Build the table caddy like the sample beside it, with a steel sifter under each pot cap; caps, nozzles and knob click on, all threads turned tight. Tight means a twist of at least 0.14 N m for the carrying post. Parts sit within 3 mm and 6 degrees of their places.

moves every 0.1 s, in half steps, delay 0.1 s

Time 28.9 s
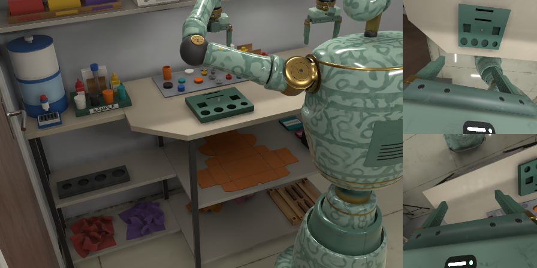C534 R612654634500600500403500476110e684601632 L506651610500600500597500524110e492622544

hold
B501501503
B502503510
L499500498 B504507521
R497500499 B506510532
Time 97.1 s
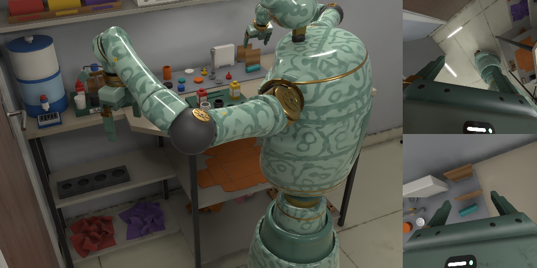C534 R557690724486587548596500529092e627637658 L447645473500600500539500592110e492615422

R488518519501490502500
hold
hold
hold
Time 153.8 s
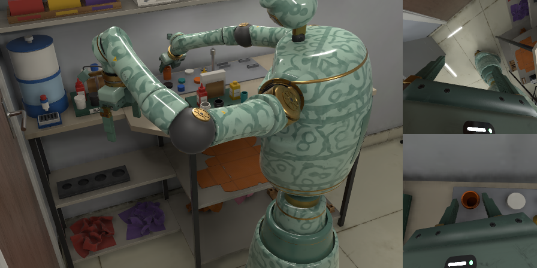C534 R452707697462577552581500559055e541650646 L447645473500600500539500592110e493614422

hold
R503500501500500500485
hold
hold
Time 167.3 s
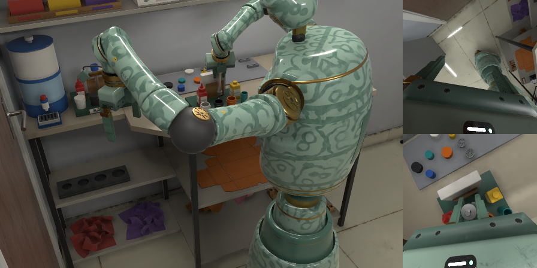C534 R512689635495587550599500511024e562623660 L447645473500600500539500592110e493614422

hold
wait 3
R500496500
hold
hold
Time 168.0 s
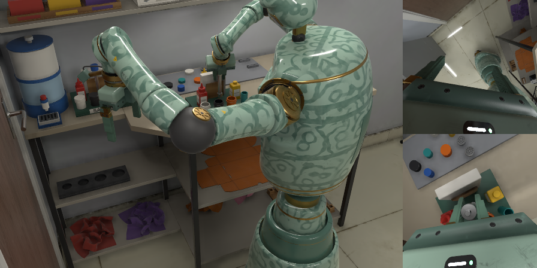C534 R512690635494587549599500511024e562623660 L447645473500600500539500592110e493614422

hold
R498504501
R496508500
R496508500
R499508498
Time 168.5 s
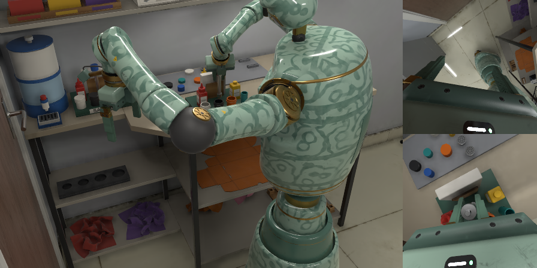C534 R511691635494587549599500511024e562624660 L447645473500600500539500592110e493614422

R502508499
R502508499
R500506500
R500506500
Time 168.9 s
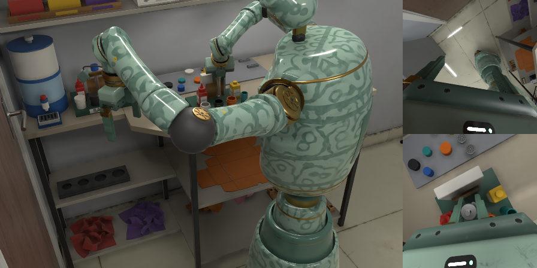C534 R511693635494587549599500511024e561625660 L447645473500600500539500592110e493614422

R501508502
hold
hold
R503498501
R503490501
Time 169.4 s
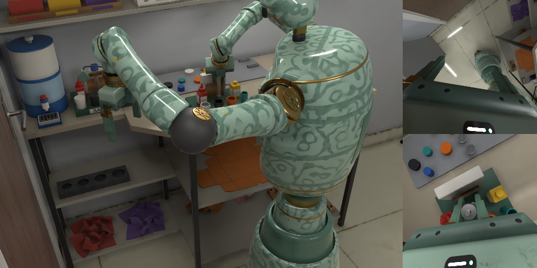C534 R511693635494587550599500511024e561625660 L447645473500600500539500592110e493614422

R501482502
R502478499
hold
R500494500
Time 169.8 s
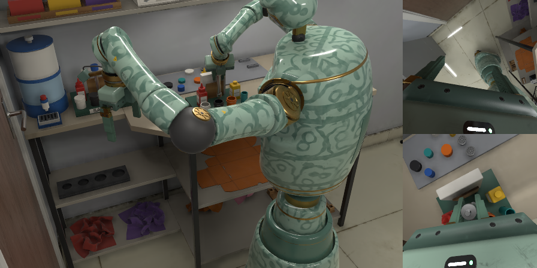C534 R511690635494587549599500511024e562623660 L447645473500600500539500592110e493614422

hold
hold
R499504498
R498510497
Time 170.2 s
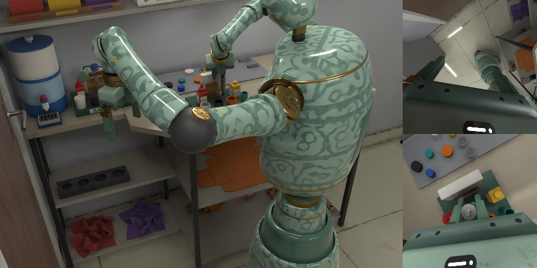C534 R511689635494587549599500511024e562623660 L447645473500600500539500592110e493614422

R499514498
R500514500
R500512500
R500508500
